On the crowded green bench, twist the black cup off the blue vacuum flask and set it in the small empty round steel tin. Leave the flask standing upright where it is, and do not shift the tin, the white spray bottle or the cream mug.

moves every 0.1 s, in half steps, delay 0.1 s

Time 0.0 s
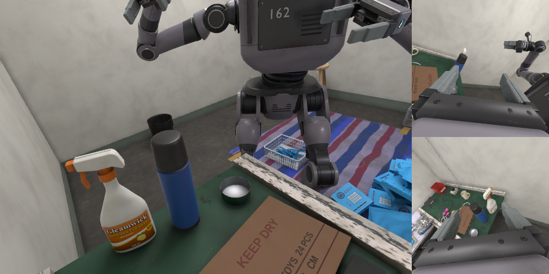C530 R461494405482549415406518530094e436521485 L570514389402507484482465592094e677552423

hold
R500504500 L500504500
R500512500e500512500 L500512500e500512500
R500524500e500524500 L500524500e500524498
R500536500e500534500 L500536500e500538498
R500544500e500544500 L500544500e500544502
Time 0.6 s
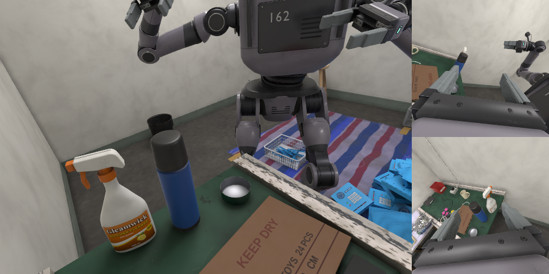C530 R461497405482549415406518530094e436524485 L570518389402507484482465592094e677555423

R500554500e504556500 L500554500e501548508
R500552500e502552500 L500550500e502544506
R500544500e500544500 L500544500e502542502
R500540500e500540500 L500540500e500542500
R500542500e500542500 L500544500e500542500
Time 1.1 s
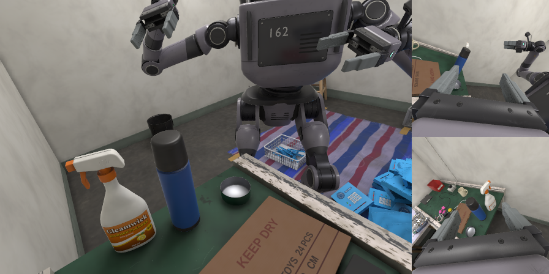C530 R461510405482549415406518530094e437537485 L570530389402507484482465592094e677566424

R500544500e500544500 L500544500e500544500
R500544500e500544500 L500544500e500544500
R500540500e500540500 L500540500e500542498
R500540500e500540500 L500540500e500542498
R500540500e500540500 L500540500e500542498
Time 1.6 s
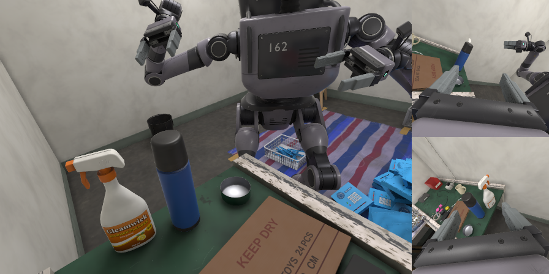C530 R461521405482549415406518530094e437548485 L570541389402507484482465592094e677578424

R500544500e500542500 L500542500e500542500
R500544500e500544500 L500544500e500542500
R500544500e500544500 L500544500e500544500
R500542500e500542500 L500544500e500544500
R500540500e498540500 L500540500e500542498
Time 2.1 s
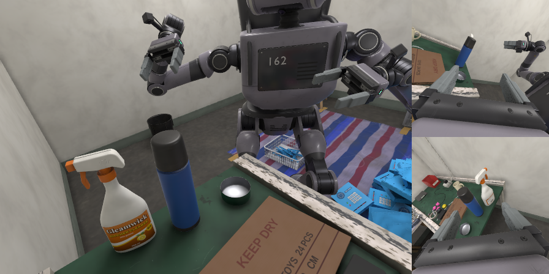C530 R461533405482549415406518530094e437559485 L570553389402507484482465592094e677589424

R500532500e496530500 L500532500e499540492
R500522500e496520500 L500522500e499530490
hold
hold
hold
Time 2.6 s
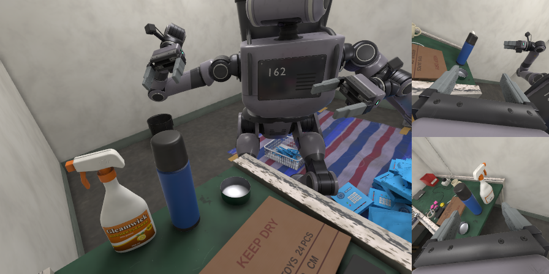C530 R461538405482549415406518530094e436566485 L570559389402507484482465592094e677597423

hold
hold
hold
Re501508490
Re502514478
Re502518470
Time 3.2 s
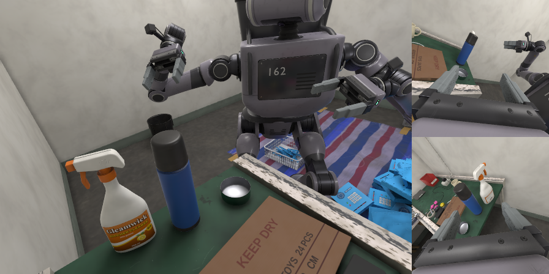C530 R461539405482549415406518530094e436566484 L570559389402507484482465592094e677597423

Re504518468
Re504520466
Re507520462
R500502498e507522460
Re509520457
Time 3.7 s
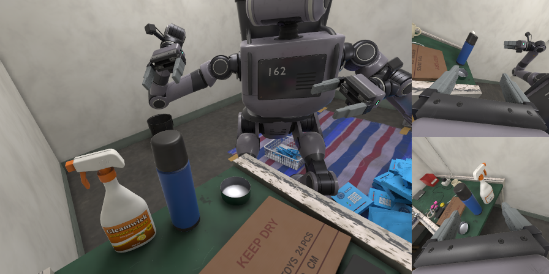C530 R461539405482549415406518530094e437571475 L570559389402507484482465592094e677597423

R502502500e511522453
Re516520447
R502500496e513510457 L496498498
R503498484502506500500e500488478 L487490489498498500500
R506496472504510500500 L475482482496498498500
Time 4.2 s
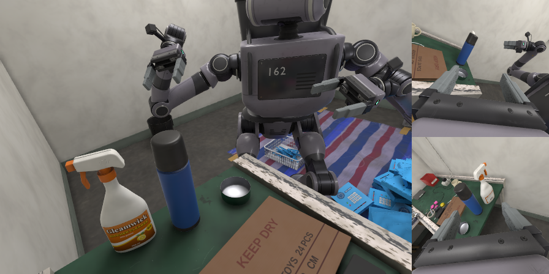C530 R461539404482549415406518530094e440576463 L569559388402507483482465592094e677597423

R508494464504514500500 L467478480496498498500
R511496463504514500500 L463480477496496498500
R511496461504514500500 L464480475496496496500
R509496459506516500500e491436483 L462480475494496496500
R509496455506520498500 L456482471492494495500
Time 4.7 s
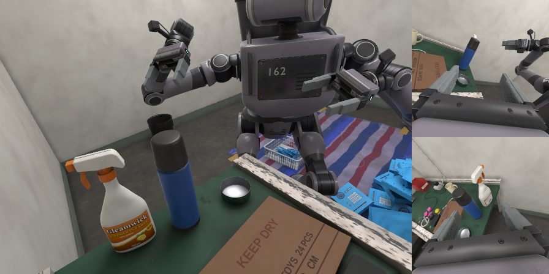C530 R463538395471553420411516543094e436562464 L561553382402509480479469593094e667596412

R514496449506522498500e520470415 L448486466492494495500
R518496443508522499500e519456425 L444488462492494495500
R516496447508524501500 L444494464492494495500
R514498449508526501500e517422463 L444504464492492495500e467496482
R516498447508526499500e520418467 L444510464492492495500e447494482
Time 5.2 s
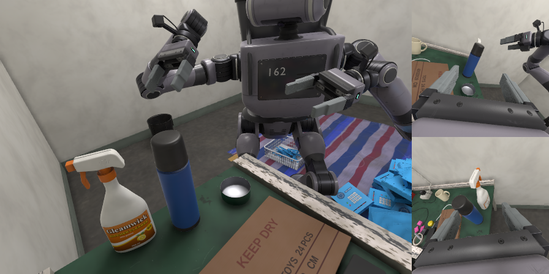C530 R466536383457558430421514560094e440550447 L548550374404511475473476593094e652593401

R516498443508530497500e533412460 L440520462490492493500
R519504435512536497500e550412445 L433536459488492493500
R521502431512544495500e566410438 L433552457488492493500
R521506429515550493500e583418434 L433568459488490493500
R521510433515552491500e597430433 L437582462489490491500
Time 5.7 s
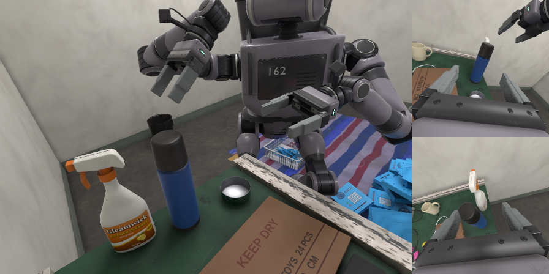C530 R471536365439566456448509585094e450527434 L530559363407514467465487593094e638593399

R520514439513552491500e603446435 L444592466488492493500
R520516449511552489500e602466441 L452594471488492493500
R519518461511546489500e596482448 L461588477490492495500
R516518473509536491500e581494459 L471572484494494496500
R511516483505524492500e556500474 L483552489
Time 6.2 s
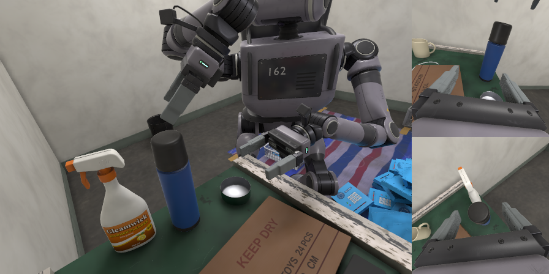C530 R475539352434575494492501600094e476514418 L516582356410515458458498591094e628599404

R505510492502514494500e531502486 L490530493498498498500
R502504498500506498500 L496512498
L498502500
R500502498
hold
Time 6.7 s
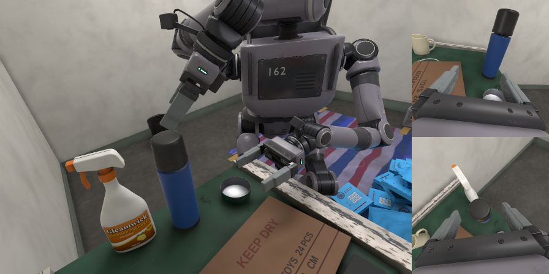C530 R476541350436576501502500600094e484514414 L514587355411516457457500590094e626601406

hold
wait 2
R496512500e498498502
R490524497e494496504
R482538495e490496505
R478548494e484504503
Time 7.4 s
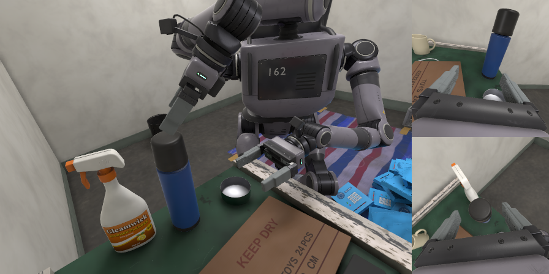C530 R475544350436577501502500600094e484514415 L514587354411516457457500590094e626601406

R476556496e480514501
R478556496
R482552497
R484544499
R488532499
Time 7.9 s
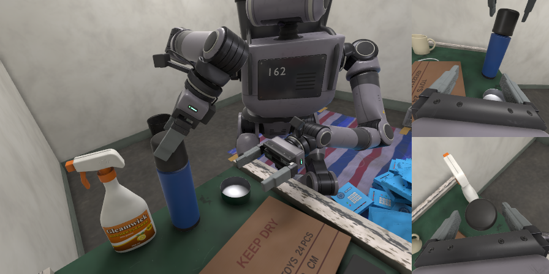C530 R469557349436577501502500600094e479518415 L514587354411516457457500590094e626601406

R494520500
hold
hold
hold
R498500500500500500460
R498500500500500500460
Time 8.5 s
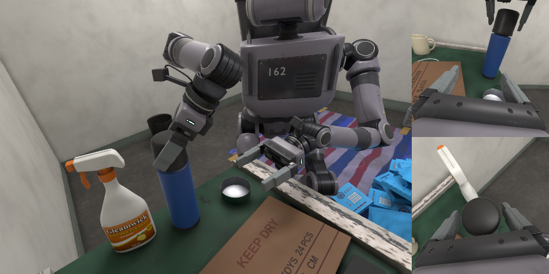C530 R468562349436577501502500600094e477520415 L514587354411516457457500590094e626601406

R500500500500500500460
hold
R500500500500500500460
R500500500500500500490
R500498500500500500490
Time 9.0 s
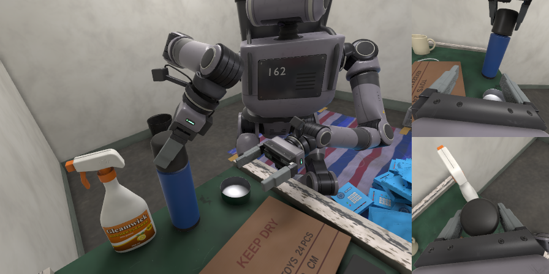C530 R468562349436577501502500600076e477520415 L514587354411516457457500590094e626601406

R500492500500500500490
R500482500
R500470500
R502470500500500500500
R504480500
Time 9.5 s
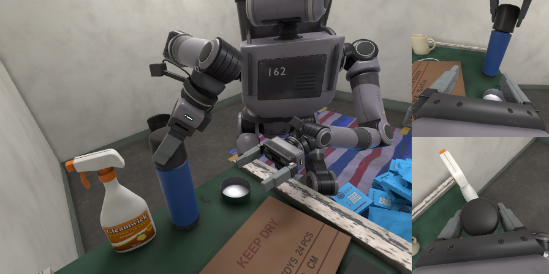C530 R467559349436577501502500600076e478519415 L514587354411516457457500590094e626601406

hold
hold
hold
hold
hold
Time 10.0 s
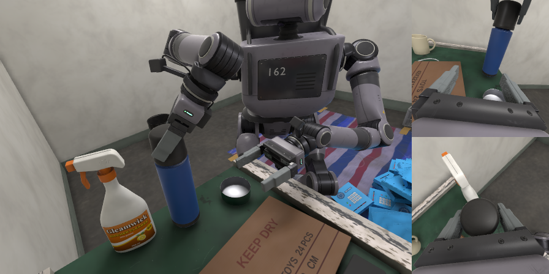C530 R468558349436577501502500600076e478518415 L514587354411516457457500590094e626601406

R506494500
R514494499
R526496498
R536498496
R550498495
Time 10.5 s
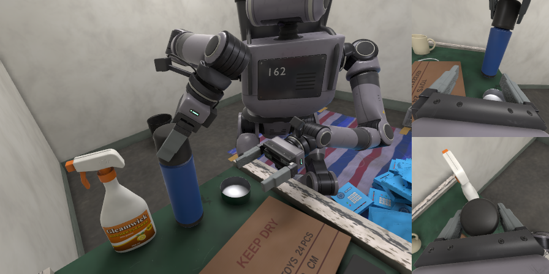C530 R470558348436577501502500600076e480518415 L514587354411516457457500590094e626601406

R560498496
R564498496
R563500494
R561502494
R554506496
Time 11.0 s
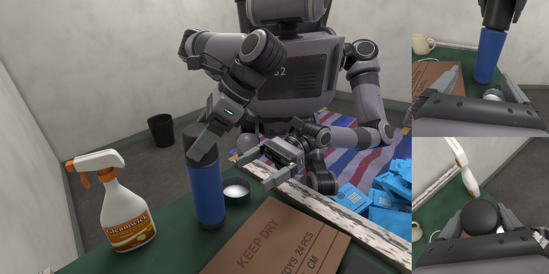C530 R486558347436577501502500600076e489519411 L514587354411516457457500590094e625601406

R540510499
R528514498
R514512499
R506508500
hold
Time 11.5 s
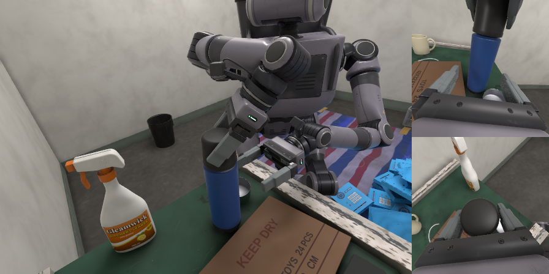C530 R494562346436577501502500600076e495521408 L514587354411516457457500590094e625601406

hold
hold
L488506495500500502500
L475512488
L457518481498500504500
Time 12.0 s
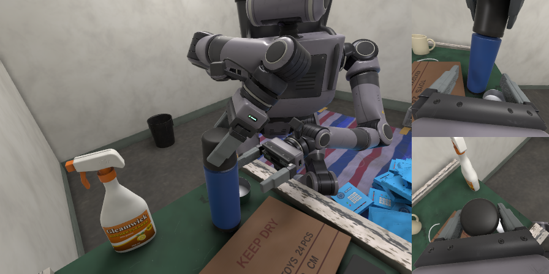C530 R495562346436577501502500600076e495521408 L513587354411515457457500590094e625601406

L446520476498500504500
L440522474498500504500
L440518472498500504500
L446516474
L451512479500500502500
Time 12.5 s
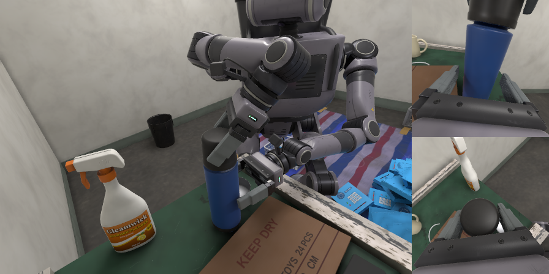C530 R495562346436577501502500600076e495521408 L500592348410512457457500590094e612596404

L465508486
L481506491
L492502493
hold
hold
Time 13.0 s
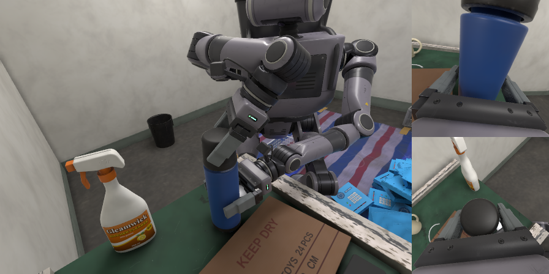C530 R495562346436577501502500600076e495521408 L492594344410511457457500590094e605589402

L500500500500500500460
L500502500500500500460
L500502500500500500460
hold
L500500500500500500460
L500500502500500500490
L500500500500500500490
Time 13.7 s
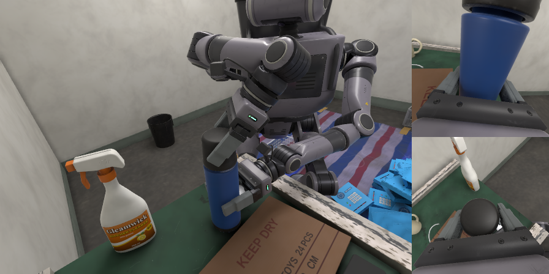C530 R495562346436577501502500600076e495521408 L492594344410511457457500590078e605589402

L500500500500500500490
hold
hold
hold
hold
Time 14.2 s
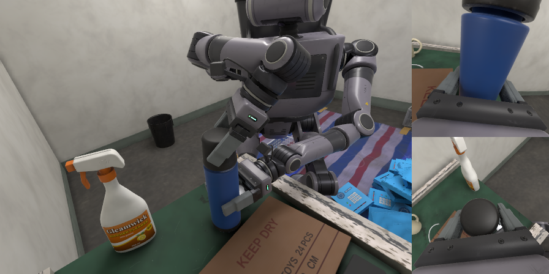C530 R495562346436577501502500600076e495521408 L492594344410511457457500590078e605589402

R500502498500494500500
R500502498500486500500
R500502496500472500500
R500502494502456500500
R503502492502438500500 L498500506
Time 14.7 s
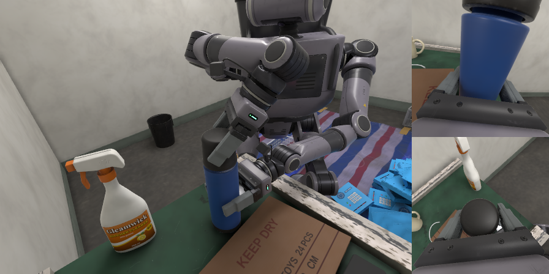C530 R494562346436576497495500600075e493520409 L492594344411510455455501589078e603591404

R505502492502426498500
R507502492502420498500
R509502493504416500500
R510502495504416500500 L495500508
R508502495502420498500e422504549
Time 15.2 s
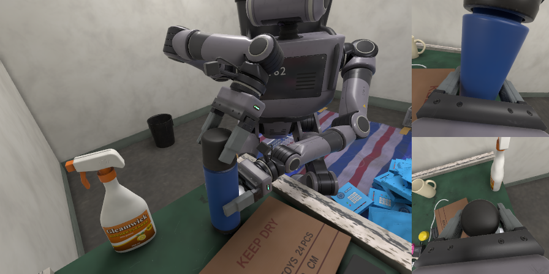C530 R495562344447576462441500581074e476516418 L492594344411510455455500589077e604591403

R508502495502424498500e429512547 L498500502500502500500
R510502497502424500500e433520545
R510502499502424500500e439526544
R508502499502426500500e445532540
R508502501502426500500e453534535
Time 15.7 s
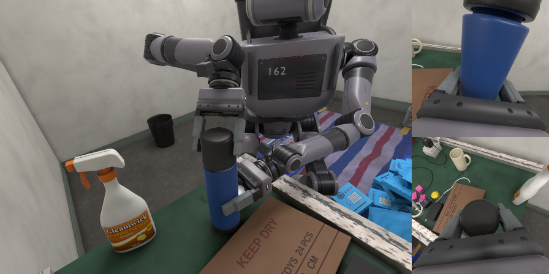C530 R497562343484577438403500525074e458519430 L492594344410511457457500590077e605589402

R508504501502424500500e462534529
R508504503502424500500e473534518
R508504505502426500500e481536509
R508504505502428500500e490536497
R506504506502430500500e499532488
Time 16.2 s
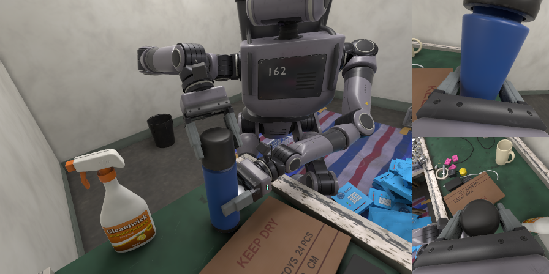C530 R499561343526577441409500459074e449528436 L492594344410512457457500590077e605589402

R504504504500442500500
R504508504500460500520
R502508502500480500500
hold
hold
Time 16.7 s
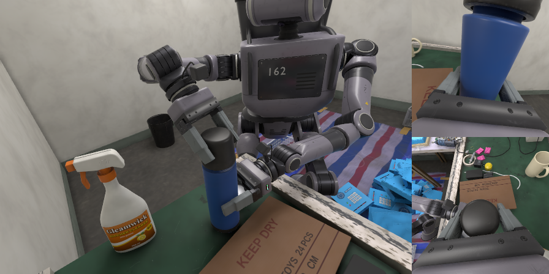C530 R501561344548576457434499425079e449534433 L492594344410512457457500590077e605589402

R500500500500502500500
R498496498500512500500
R496494496500528500500
R496488496500550500500
R494486496500566500500
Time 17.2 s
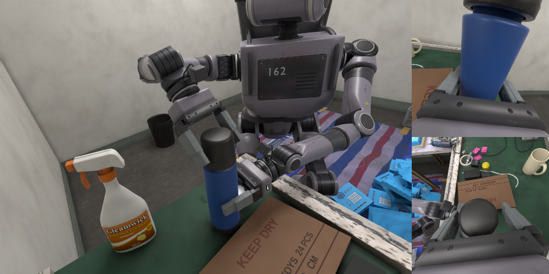C530 R500562343544577453428500431094e449533434 L492594344410511457457500590077e605589402

R492482495500574500500e509452511
R490484495500576500500
R492484497500578500500
R492488499500578500500
R492492501498578500500
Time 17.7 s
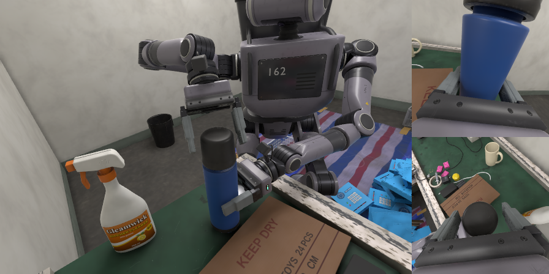C530 R498558343508577437401500488094e452522435 L492594344410511457457500590077e605589402

R492498501498578498500
R492500503500578498500e563466460
R492500503500576500500e571470457
R494498506500576500500e575478457
R493502508500578500500
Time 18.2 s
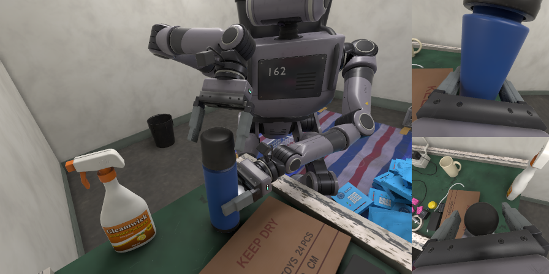C530 R496557343465577446416500554094e467513426 L492594344410511457457500590077e605589402

R495502508500578500500
R497502510500576500500
R497500510498574500500
R499500510498572500500
R499502508500558500500
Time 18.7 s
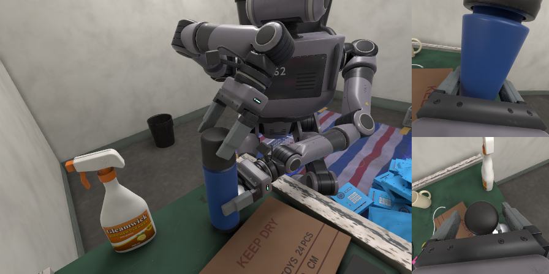C530 R494557345439577481471500596094e487514414 L492594344410511457457500590077e605589402

R500502506500538500460
R498500502500520500460
R500500500500506500460
hold
R500498500500498500460
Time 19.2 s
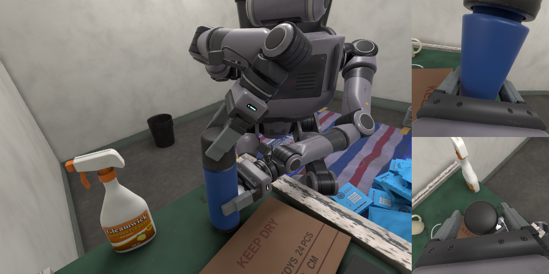C530 R494557346436577502502500600089e497518409 L492594344410511457457500590077e605589402

R498498500500500500490
R500498500500500500490
R500498500500500500490
hold
hold
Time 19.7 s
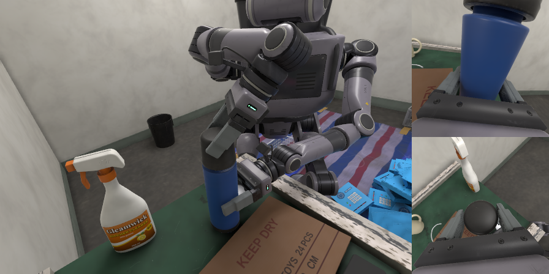C530 R494557346436577501502500600071e497518409 L492594344410511457457500590077e605589402

hold
hold
hold
hold
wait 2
R498496500
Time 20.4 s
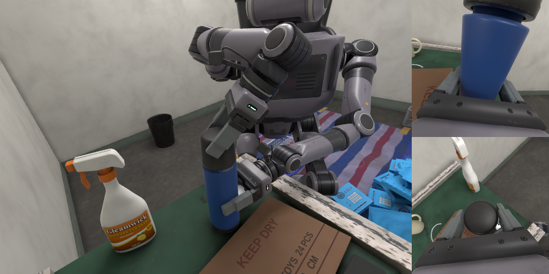C530 R494557346436577501502500600071e497518409 L492594344410511457457500590077e605589402

hold
hold
R500496500
R500496500500498502500
R500496498500488502500
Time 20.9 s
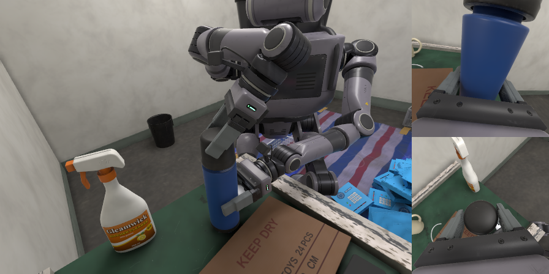C530 R494557346436577501502499600071e497518409 L492594344410511457457500590077e605589402

R500496496500472500500
R500496494500450500500
R501496492498434500500
R503496490498426500500
R503494490498424500500
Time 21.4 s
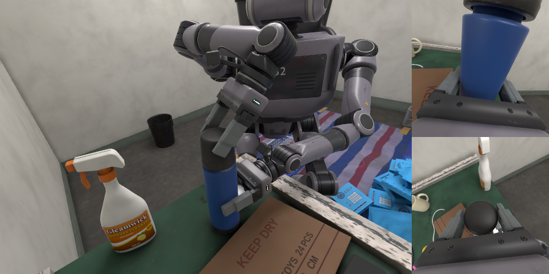C530 R494557345441577477464500593071e486514414 L492594344410511457457500590077e604589402

R505494490498422500500
R507494490498422500500e425498547
R509494491498422500500e429506547
R509494493498422500500
R508496495498422500500
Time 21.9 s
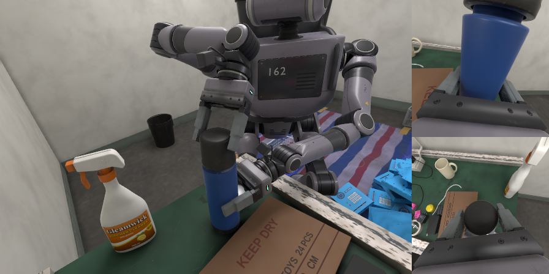C530 R496557343469577445413499548071e467513426 L492594344410512457457500590077e604588401

R508496495498422500500
R510496497498422500500
R510496499498422500500
R510496499500422500500
R510498501500422500500
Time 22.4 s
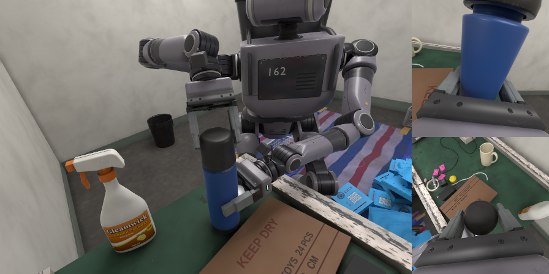C530 R498557343512577438402500481071e452522435 L492594344411512457457499590077e604589402

R510498503500422498500
R508498505500426498500
R508498505500440498500
R508498503500458498523
R506498502500478500500e507500490
